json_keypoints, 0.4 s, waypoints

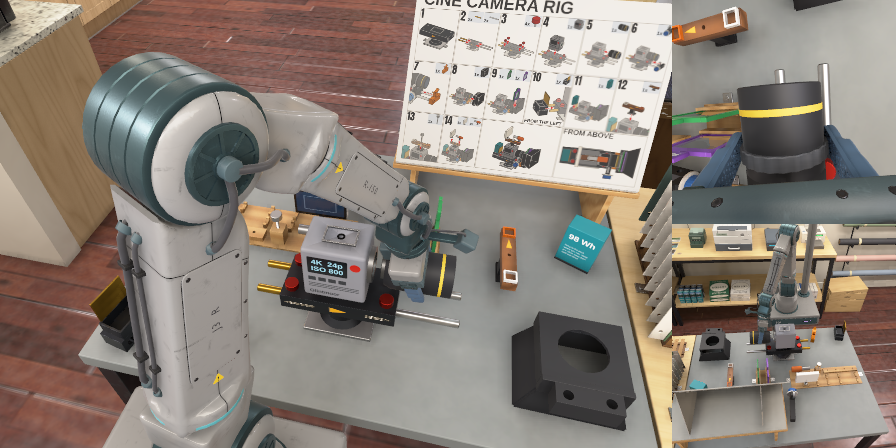R 422 -201 159, 30 -21 -93, -95 0 -31, 78. Base. Camera -112 -196 795, 68 18 -71, 23 -97 -2
{"arm": {"points": [385.3, -176.3, 270.3, 468.2, -201.2, 173.9, 375.3, -201.3, 143.5]}, "base": [0.0, 0.0, 0.000]}

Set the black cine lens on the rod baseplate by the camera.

{"arm": {"points": [384.8, -163.0, 270.9, 463.1, -187.9, 173.0, 379.7, -188.1, 145.7]}, "base": [0.0, -0.1, 0.000]}
